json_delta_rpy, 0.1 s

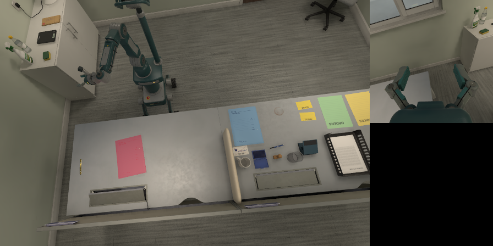R 373 -305 1315, -11 -97 -20, -98 14 -15, 70. Base. Camera 1074 434 2302, -30 -5 -95, 10 99 -9

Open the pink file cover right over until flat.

{"arm": {"position": {"x": 9.2, "y": -1.3, "z": -9.2}, "rotation": {"roll": 0.8, "pitch": -3.3, "yaw": 0.7}}}
